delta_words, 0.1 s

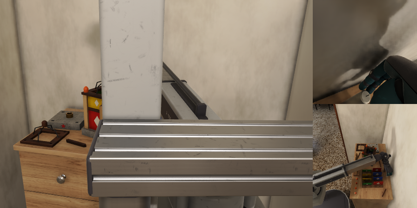R 61 447 1337, 0 100 0, 91 0 42, 32, tips 15 22 122, 21 68 123, 4 71 123, -12 72 120, -28 69 108. Base. Camera 1492, 1 33 95, 100 -3 0

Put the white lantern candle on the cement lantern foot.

R down 3 close 9t500503500i500493499m500495500r500495500l500494500 B500500500
